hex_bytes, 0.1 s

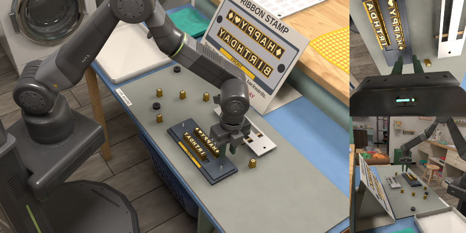R 150 998 807, -1 100 0, 89 1 46, 26. Base. Camera 1072, -1 72 69, 100 1 0

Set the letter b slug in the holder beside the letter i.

7718D5804809807841C31800800800
